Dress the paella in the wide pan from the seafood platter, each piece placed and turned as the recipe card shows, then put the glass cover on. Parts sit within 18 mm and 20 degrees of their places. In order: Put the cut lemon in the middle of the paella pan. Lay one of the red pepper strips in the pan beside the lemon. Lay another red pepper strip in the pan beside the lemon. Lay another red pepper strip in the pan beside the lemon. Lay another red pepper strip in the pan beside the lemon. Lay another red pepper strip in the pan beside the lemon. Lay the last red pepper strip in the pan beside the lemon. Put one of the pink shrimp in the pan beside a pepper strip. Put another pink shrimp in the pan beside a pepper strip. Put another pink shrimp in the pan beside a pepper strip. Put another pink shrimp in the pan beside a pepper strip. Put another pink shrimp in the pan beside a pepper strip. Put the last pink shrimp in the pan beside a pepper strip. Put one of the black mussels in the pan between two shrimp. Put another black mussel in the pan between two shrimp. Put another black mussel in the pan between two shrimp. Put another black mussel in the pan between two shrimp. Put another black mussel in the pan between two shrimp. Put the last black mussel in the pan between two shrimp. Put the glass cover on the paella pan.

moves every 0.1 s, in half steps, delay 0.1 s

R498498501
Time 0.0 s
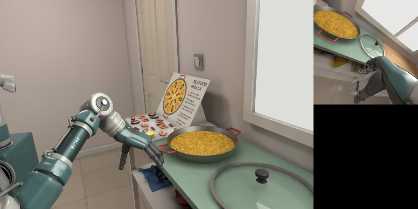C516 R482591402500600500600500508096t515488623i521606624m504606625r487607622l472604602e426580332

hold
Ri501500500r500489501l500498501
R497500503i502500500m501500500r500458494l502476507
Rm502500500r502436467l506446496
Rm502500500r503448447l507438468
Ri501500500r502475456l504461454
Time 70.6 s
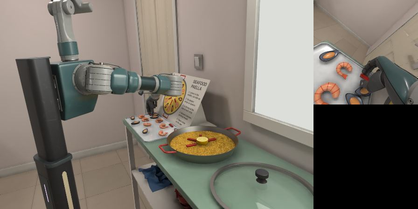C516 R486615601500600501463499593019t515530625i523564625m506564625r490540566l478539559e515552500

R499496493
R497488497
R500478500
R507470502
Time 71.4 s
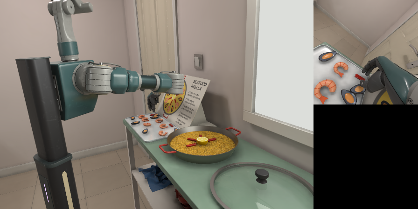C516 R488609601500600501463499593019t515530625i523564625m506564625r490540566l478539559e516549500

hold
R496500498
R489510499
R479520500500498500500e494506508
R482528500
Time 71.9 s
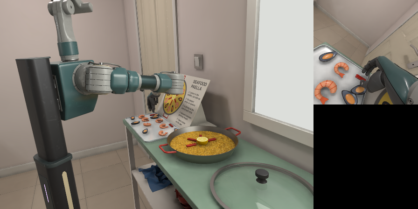C516 R487611601499600500463499593019t515530625i523564625m506564625r490540566l478539559e516550500

R492528499
R496526498
R497516500
R497508500
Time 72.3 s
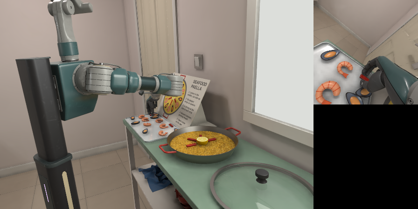C516 R486616601499600501462499593019t515530625i523564625m506564625r490540566l478539559e515552501

hold
hold
Rt500507500i500495500m500495500
hold
Ri500495500m500495500
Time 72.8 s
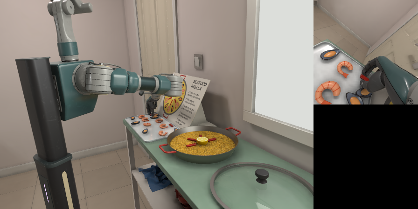C516 R486616601499600501462499593016t515531625i523562626m506561626r490540566l478539559e515552501

Rt500503499i500499500m500499500
Rt501507498i500498499m500498499r500500499
Rt501512496i500496498m500496497r500500497l501501498
R496498498
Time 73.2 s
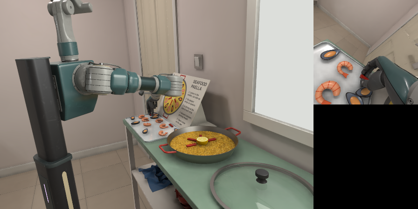C516 R486616601500600500462499593010t515534625i523559625m506559625r490540566l478539559e515552501

R496488498i499496499m500496498r500500497l501501497
R499476498r500500497
R499464498i499495499m499495499l500500498
R502456490500504500500r500500497l500500498
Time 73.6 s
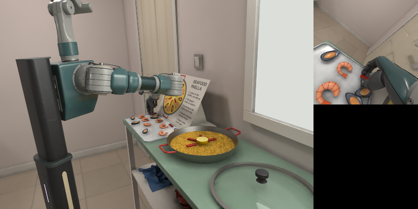C516 R486613601499600500462499593009t515536624i523559625m507559625r490540562l479540556e516550500

R511450472500512500500
R524454448500520500500r500501497l500501498e537462448
R534462426500522500500
R541474412499520498500r500501497l500501498
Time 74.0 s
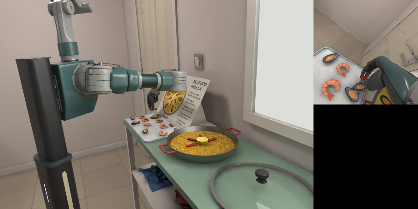C516 R490603594500600501472499596009t515535624i524559625m506559625r490541559l479540554e523543490

R544484407497520500500
R546490406498520501500
R544494404498520501500r499501499l500501499
R544498404500520500500e516490399
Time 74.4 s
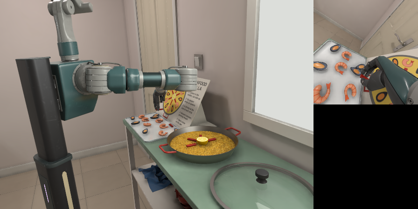C516 R500600573499600501487499599009t515535624i524559625m506559625r490541557l478541552e529541469

R546498406499520498500e511484399
R546500406497520500500
R544500404497520500500
R544500404498520501500
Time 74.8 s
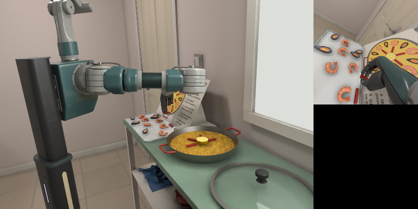C516 R510600553500600501502499600009t515535624i524559625m506559625r490542556l478542551e530539447

R546500406500520500500
R544500407500520500500
R544500407499522498500
R546498406499522498500
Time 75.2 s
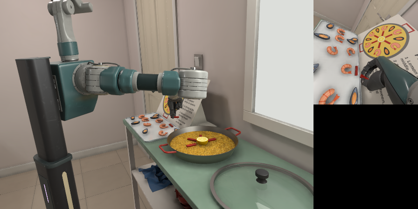C516 R520600533500600501517499599009t515535624i524559625m506559625r490542556l478542551e525537425

R546498406498520501500
R546500406498520501500
R546500406500520500500
R546500406500520500500
